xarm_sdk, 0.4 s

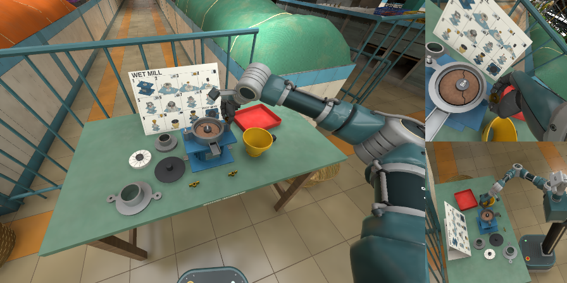R 605 -95 185, 0 0 -100, 97 24 0, 19, tips 15 29 124, 24 62 125, 6 64 125, -10 43 57, -22 42 52. Base. Head -3 47. Camera 133 -8 572, 67 -4 -74, -6 -100 0
arm.set_servo_cartesian([604.8, -95.2, 185.4, 179.8, 0.0, 104.0])
arm.set_gripper_position(170)
arm.move_thumb(14.6, 28.5, 124.1)
arm.move_index(23.9, 61.8, 125.2)
arm.move_middle(6.3, 63.7, 125.4)
arm.move_ring(-9.8, 42.7, 56.9)
arm.move_little(-21.7, 41.7, 51.6)
base.move(0.0, 0.0, 0.0)
head.move(-3.5, 47.4)

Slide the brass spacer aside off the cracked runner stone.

arm.set_servo_cartesian([605.0, -95.0, 174.7, 179.8, 0.0, 104.0])
arm.set_gripper_position(40)
arm.move_thumb(15.7, 41.9, 120.4)
arm.move_index(23.0, 56.9, 124.0)
arm.move_middle(5.8, 56.5, 122.6)
arm.move_ring(-9.9, 42.9, 56.7)
arm.move_little(-21.3, 41.5, 52.1)
base.move(-0.2, 0.1, 0.0)
